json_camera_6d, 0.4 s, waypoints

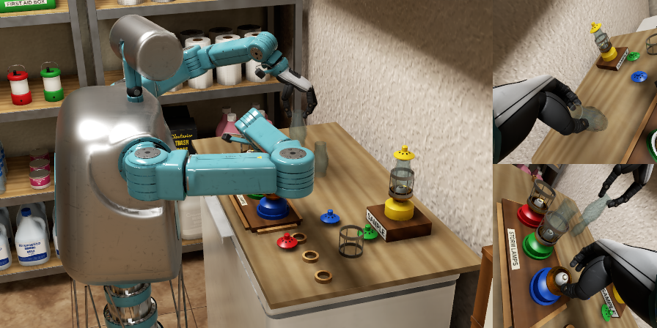R 76 38 1781, 5 90 42, 60 -37 71, 39, tips 15 19 124, 22 73 125, 4 74 125. L 154 -149 1900, 3 90 44, -99 -2 11, 29, tips 15 -21 124, 21 -65 125, 4 -66 125. Base. Camera 957, -2 -90 -44
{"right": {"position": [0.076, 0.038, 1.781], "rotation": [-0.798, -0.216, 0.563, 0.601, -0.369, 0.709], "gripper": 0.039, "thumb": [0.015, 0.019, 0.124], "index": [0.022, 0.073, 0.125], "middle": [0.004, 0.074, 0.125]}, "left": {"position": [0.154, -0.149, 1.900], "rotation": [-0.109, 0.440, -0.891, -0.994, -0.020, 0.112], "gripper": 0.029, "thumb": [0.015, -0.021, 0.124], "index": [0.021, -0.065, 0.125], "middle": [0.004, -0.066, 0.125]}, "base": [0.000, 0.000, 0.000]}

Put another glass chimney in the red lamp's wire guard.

{"right": {"position": [0.208, 0.075, 1.730], "rotation": [-0.907, -0.152, 0.392, 0.419, -0.408, 0.811], "gripper": 0.025, "thumb": [0.016, 0.027, 0.124], "index": [0.021, 0.067, 0.125], "middle": [0.004, 0.067, 0.125]}, "left": {"position": [0.016, -0.189, 1.922], "rotation": [-0.158, 0.431, -0.888, -0.987, -0.050, 0.151], "gripper": 0.014, "thumb": [0.016, -0.031, 0.122], "index": [0.021, -0.059, 0.123], "middle": [0.004, -0.062, 0.124]}, "base": [0.000, 0.000, 0.000]}
